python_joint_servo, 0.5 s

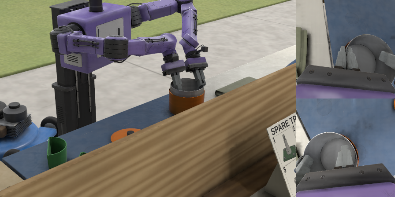R joints 96 7 79 98 30 114 88, 484 30 116, 46 -22 -86, -53 -85 -7, 0. L joints 113 58 53 122 47 37 44, 539 137 119, 58 -40 -71, -53 -85 5, 7. Torso joints 719. Base. Camera 1401 -1577 902, -51 76 -41, 83 56 0
right.servo_j([1.674, 0.125, 1.376, 1.717, 0.520, 1.982, 1.534])
right.gripper.move(0.000)
left.servo_j([1.965, 1.005, 0.930, 2.131, 0.814, 0.652, 0.762])
left.gripper.move(0.007)
torso.move(0.719)
base.move(0.000, 0.000, 0.000)

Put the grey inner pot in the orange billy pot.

right.servo_j([1.666, 0.163, 1.365, 1.777, 0.504, 1.979, 1.562])
left.servo_j([1.976, 1.019, 0.918, 2.111, 0.867, 0.626, 0.716])
left.gripper.move(0.000)
